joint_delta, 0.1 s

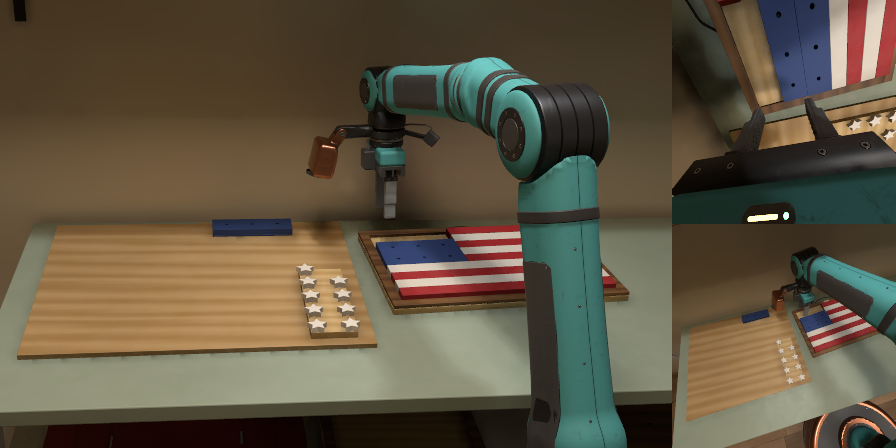R joints -29 17 89 -1 81 -81, 702 357 100, -10 -7 -99, -93 -35 12, 57. Camera -910 201 823, 89 14 -43, 17 -98 5

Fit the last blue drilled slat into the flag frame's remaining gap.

R458515471496469551500
